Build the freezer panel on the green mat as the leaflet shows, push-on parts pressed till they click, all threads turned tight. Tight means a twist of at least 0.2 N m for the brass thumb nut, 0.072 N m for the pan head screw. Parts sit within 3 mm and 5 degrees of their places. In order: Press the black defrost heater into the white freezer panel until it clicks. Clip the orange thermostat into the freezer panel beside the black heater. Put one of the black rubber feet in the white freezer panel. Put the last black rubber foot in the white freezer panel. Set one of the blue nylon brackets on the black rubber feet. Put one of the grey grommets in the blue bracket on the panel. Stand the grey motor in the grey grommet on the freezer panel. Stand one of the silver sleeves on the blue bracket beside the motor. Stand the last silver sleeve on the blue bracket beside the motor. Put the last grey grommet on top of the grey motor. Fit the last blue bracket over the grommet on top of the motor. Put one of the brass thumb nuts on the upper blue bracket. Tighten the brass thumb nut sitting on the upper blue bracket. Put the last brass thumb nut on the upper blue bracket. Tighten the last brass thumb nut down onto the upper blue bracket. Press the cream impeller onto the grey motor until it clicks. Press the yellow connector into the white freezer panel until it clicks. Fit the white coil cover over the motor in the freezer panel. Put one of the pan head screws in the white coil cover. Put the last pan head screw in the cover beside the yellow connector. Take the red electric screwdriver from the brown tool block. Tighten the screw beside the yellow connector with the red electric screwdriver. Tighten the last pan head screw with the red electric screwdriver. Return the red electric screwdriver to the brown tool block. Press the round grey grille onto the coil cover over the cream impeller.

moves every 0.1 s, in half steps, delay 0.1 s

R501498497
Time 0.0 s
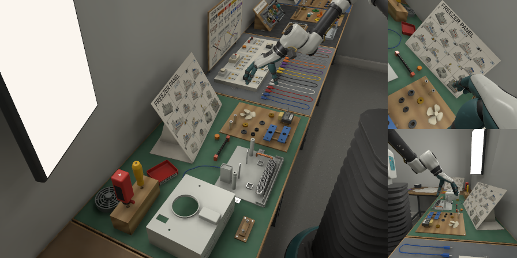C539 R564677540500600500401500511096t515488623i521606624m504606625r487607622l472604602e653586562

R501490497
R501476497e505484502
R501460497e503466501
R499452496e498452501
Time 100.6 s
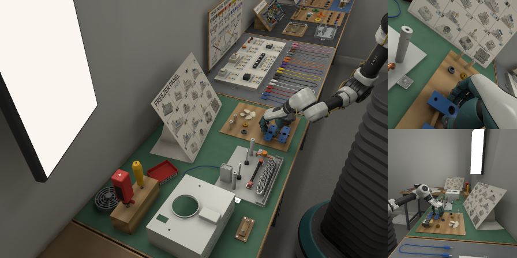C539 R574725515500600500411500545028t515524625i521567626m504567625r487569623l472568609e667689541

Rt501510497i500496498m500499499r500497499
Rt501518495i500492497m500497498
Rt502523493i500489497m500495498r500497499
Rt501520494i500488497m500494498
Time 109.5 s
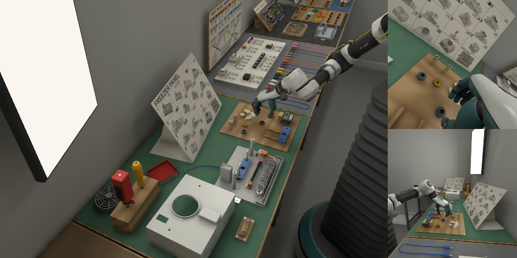C539 R569716535500600500411500545037t515521624i521573625m504573625r488574622l472575609e657672572

hold
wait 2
R499498497
R497500497
hold
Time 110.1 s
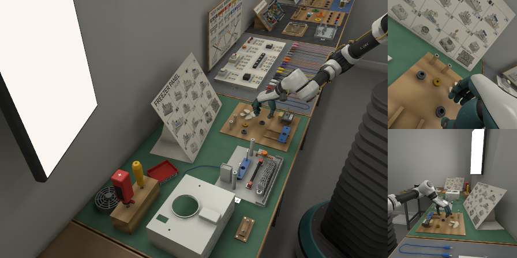C539 R569716535500600500411500545037t515521624i521573625m504573625r488574622l472575609e657673571

hold
hold
R501512496
R502528494498500499500
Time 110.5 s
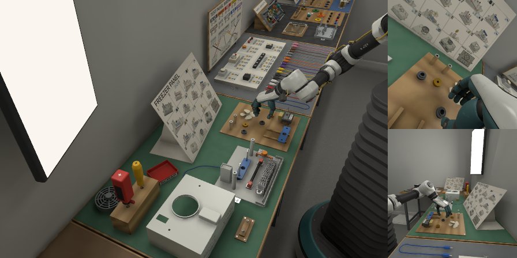C539 R569717534500600500411500545037t515521624i521573625m504573625r488574622l472575609e657673571

R502540494
R501540496
R501532498
R501522498
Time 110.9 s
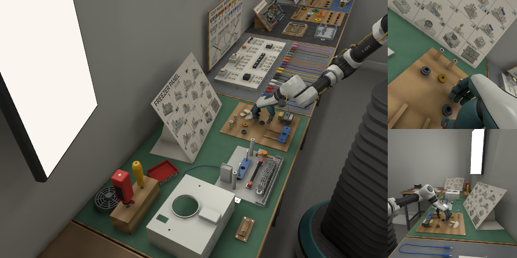C539 R569724534500600499411501545037t515521624i521573625m504573625r488574622l472575609e660677566

hold
R501502498
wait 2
Rt500505500i500495500m500495500r500495500l500495500
hold
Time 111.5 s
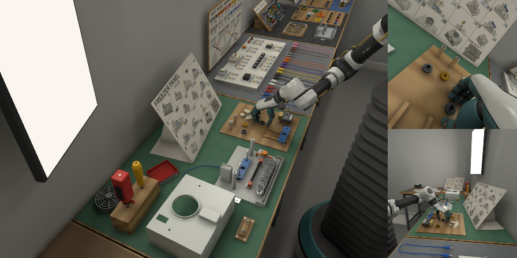C539 R569726534500600499411500545037t515521624i521573625m504573625r488574622l472575609e660678566

Rt500505500i500495500m500495500r500495500l500495500
Rt500504500i500495500m500495500r500495500l500495500
Rt500504500i500495500m500495500r500495500l500495500
Rt500504500i500495500m500495500r500495500l500495500
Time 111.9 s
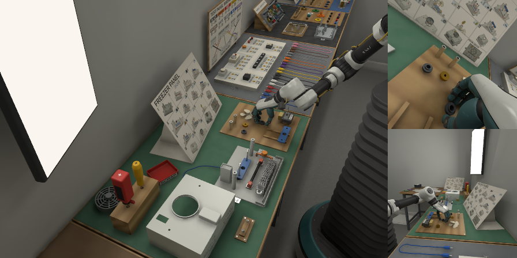C539 R569726534500600499411500545024t515527624i521566625m504566625r488567622l472568609e661678566

Rt500504500i500495500m500495500r500495500l501495500
Rt500499500i500495500m500499500r500495500l501495500
Rt500502499i500499499m500499499r500494500l500495500
Rt500507498i500498499m500499499
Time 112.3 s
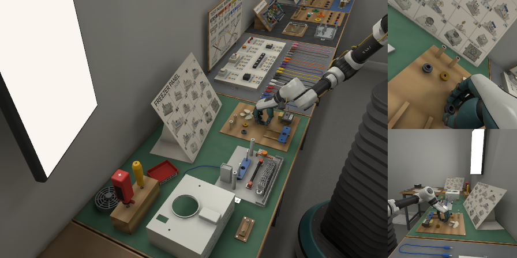C539 R569726534500600499411500545020t515528625i521561626m504563626r488561622l473562609e660678566

Rt501510498m500498499
Rt500505499i500499500m500499500
Ri500497499m500498499
Rt500503499
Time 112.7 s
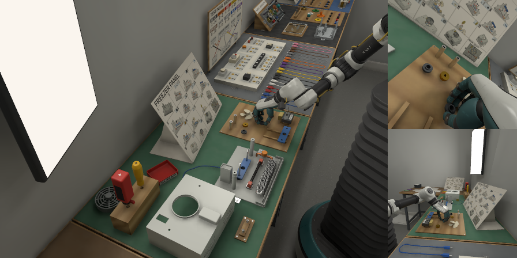C539 R569726534500600499411500545017t515531624i521563625m504563625r488557622l472559609e660678566

Rt500504499i500496499m500496499l500499500
Rt500505499m500497499
hold
R498492495
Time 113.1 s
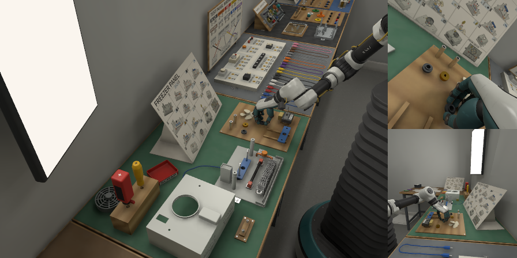C539 R569726534500600499411500545016t515531624i521561625m504562625r488557622l472559609e661678566

R490472481
R476448459500502500500t501506499m500498500r500499500
R454436428502504501500
R435440404i500496499
